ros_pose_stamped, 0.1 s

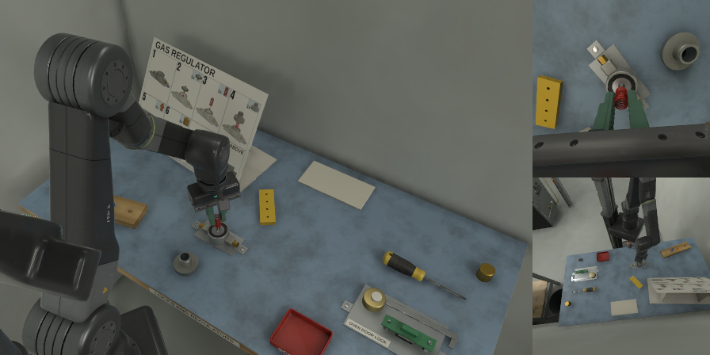R 296 -340 82, 0 0 -100, 0 100 0, 17. Base. Camera -413 -143 1010, 62 -29 -73, -42 -91 0
pose: {position: {x: 0.2959, y: -0.3403, z: 0.0815}, orientation: {x: 0.000, y: -1.000, z: -0.002, w: 0.002}}
gripper: {position: 0.0167}
base: {forward: 0.0000, left: 0.0000, turn_left: 0.000}

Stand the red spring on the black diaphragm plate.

pose: {position: {x: 0.2958, y: -0.3400, z: 0.0799}, orientation: {x: 0.000, y: -1.000, z: -0.002, w: 0.002}}
gripper: {position: 0.0000}
